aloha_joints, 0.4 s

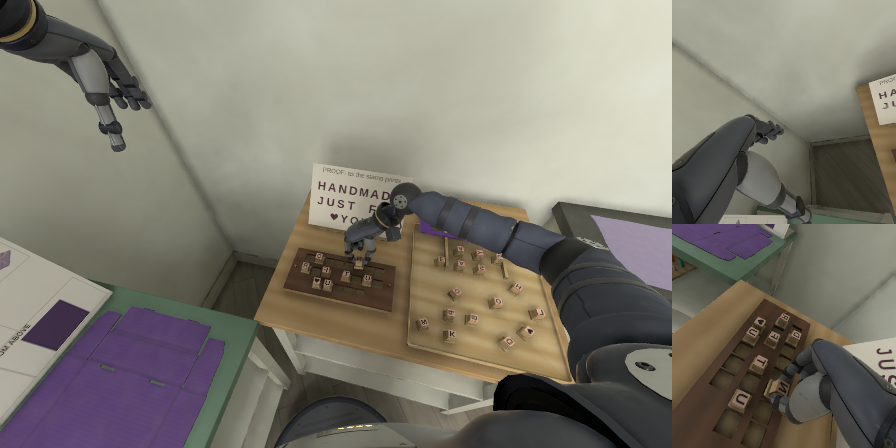R joints 47 45 -64 91 86 -61 -27, 483 -157 58, -24 0 -97, 43 90 -11, 5, tips 15 32 124, 16 60 125, 7 45 63, -10 43 56, -22 42 51. L joints 99 46 -62 106 73 -101 53, 537 202 474, 0 0 -100, -100 0 0, 96, tips 15 12 123, 21 -106 124, 4 -106 125, -13 -107 122, -28 -104 102. Torso joints 818. Base. Camera 125 -16 665, 63 -13 -77, -21 -98 0
[1.732, 0.804, -1.090, 1.842, 1.280, -1.767, 0.929, 1.00, 0.015, 0.012, 0.123, 0.021, -0.106, 0.124, 0.004, -0.106, 0.125, -0.013, -0.107, 0.122, -0.028, -0.104, 0.102, 0.818, 0.786, -1.115, 1.595, 1.492, -1.067, -0.463, 0.05, 0.015, 0.032, 0.124, 0.016, 0.060, 0.125, 0.007, 0.045, 0.063, -0.010, 0.043, 0.056, -0.022, 0.042, 0.051, 0.818, 0.000, 0.000, 0.000]

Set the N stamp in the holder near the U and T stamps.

[1.732, 0.804, -1.090, 1.842, 1.280, -1.767, 0.929, 1.00, 0.015, 0.012, 0.123, 0.021, -0.106, 0.124, 0.004, -0.106, 0.125, -0.013, -0.107, 0.122, -0.028, -0.104, 0.102, 0.807, 0.776, -1.116, 1.573, 1.498, -1.060, -0.496, 0.00, 0.017, 0.047, 0.119, 0.019, 0.045, 0.119, 0.007, 0.045, 0.063, -0.010, 0.043, 0.056, -0.021, 0.041, 0.051, 0.818, 0.000, 0.000, 0.000]
